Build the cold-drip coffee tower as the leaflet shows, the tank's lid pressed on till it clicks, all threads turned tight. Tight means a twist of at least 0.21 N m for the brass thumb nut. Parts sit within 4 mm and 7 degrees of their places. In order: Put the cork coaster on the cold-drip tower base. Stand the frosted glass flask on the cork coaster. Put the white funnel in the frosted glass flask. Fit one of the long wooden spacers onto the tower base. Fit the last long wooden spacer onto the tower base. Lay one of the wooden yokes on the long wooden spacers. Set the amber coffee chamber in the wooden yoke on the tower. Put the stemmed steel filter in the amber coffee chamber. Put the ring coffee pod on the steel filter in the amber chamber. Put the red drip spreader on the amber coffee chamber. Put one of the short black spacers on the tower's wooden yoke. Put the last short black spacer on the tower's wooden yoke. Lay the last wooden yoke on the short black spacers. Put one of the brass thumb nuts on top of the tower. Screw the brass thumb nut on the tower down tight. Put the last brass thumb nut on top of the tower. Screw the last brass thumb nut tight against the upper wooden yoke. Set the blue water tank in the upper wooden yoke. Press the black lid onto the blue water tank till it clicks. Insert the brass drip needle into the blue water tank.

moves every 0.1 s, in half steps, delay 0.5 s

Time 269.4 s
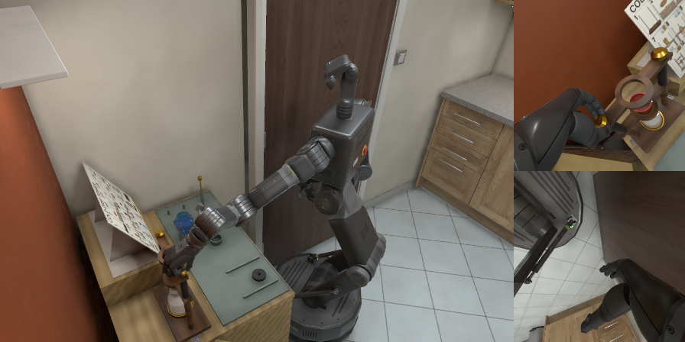C536 R585831641591542492467580550096t515488623i521606624m504606625r487607622l472604602e625774635 L438733442500600500599500515021t522472624i523436624m506436624r491460559l479460553e482726503

Lt489486495i499504499m501506497r500499499
Lt489487496
Lt494487496m500505498
hold
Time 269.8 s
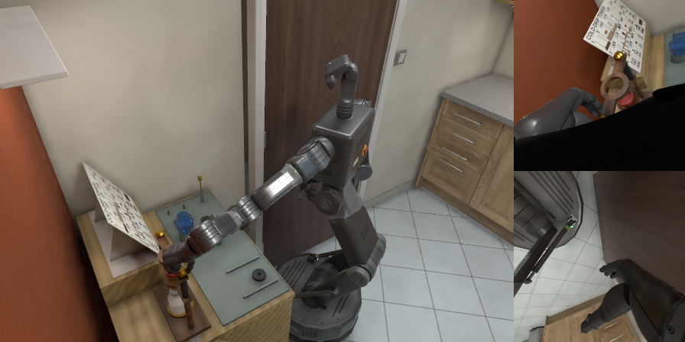C536 R585831641590542492467580550096t515488623i521606624m504606625r487607622l472604602e624774635 L438733442500600500594500467020t520471624i524436625m506435625r490459557l478459551e486719493

L498498504500478497500t497492498i500503499m500502499
L498498504500436497500t500499500i501500500m500501500
L498498504502398499500t501501500i500499500m500499500
L499500506502378499500t501501500i499498500m500498500
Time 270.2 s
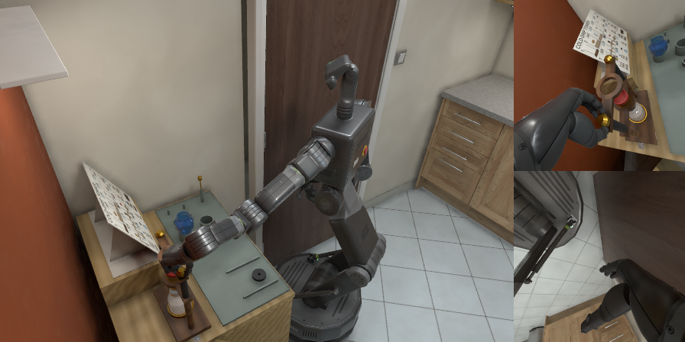C536 R585831641591542492467580550096t515488623i521606624m504606625r487607622l472604602e624774635 L438733441499600500588501452022t514472624i524434625m506435625r490457556l478458551e490718487

L499500506502372499500t502501500i499497500m500497500
L500500507500372497500
L501498504499372498500
L500498503499372498500t501500499
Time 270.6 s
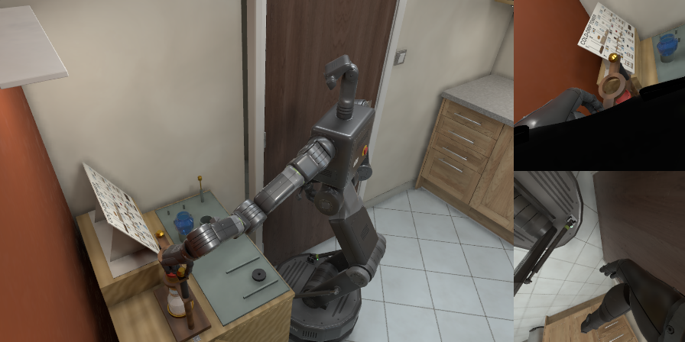C536 R585831641590542492467580550096t515488623i521606624m504606625r487607622l472604602e624774635 L438733441500600500594500467024t513473624i525434625m506435625r490457556l478458551e488721490

L500498503500374500500t501500500m500499500r500500503l500502502
L498498504500374500500l501502503e479484522
L498498504499372498500t501496500i500504500m500504500r500502509l501502508
L501498502499372498500e458436517
